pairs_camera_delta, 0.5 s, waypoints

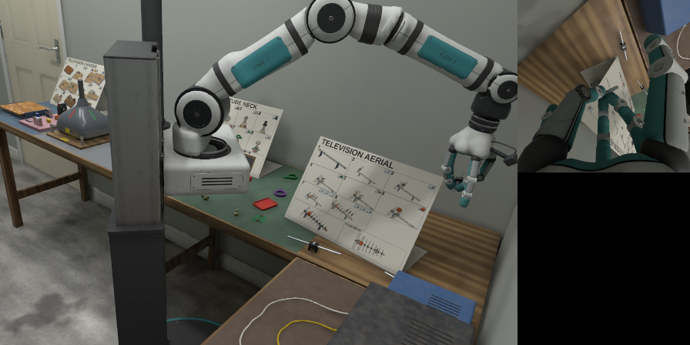R 491 30 986, -17 88 45, -84 -37 41, 3, tips 0 -9 147, 89 -29 145, 6 8 147, -6 8 147, -89 -29 145. Base. Camera 676, 7 -91 -40

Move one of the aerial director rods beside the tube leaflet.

position x=-86 y=-62 z=+56 rotation rx=-0.8 ry=+9.8 rz=+4.1 grip=-3 thumb thumb_x=+0 thumb_y=+8 thumb_z=-4 index index_x=+0 index_y=+0 index_z=+0 middle middle_x=-5 middle_y=-7 middle_z=-5 ring ring_x=+5 ring_y=-7 ring_z=-4 little little_x=+0 little_y=+0 little_z=+0 | base forward=+0 left=+0 turn_left=+0.0
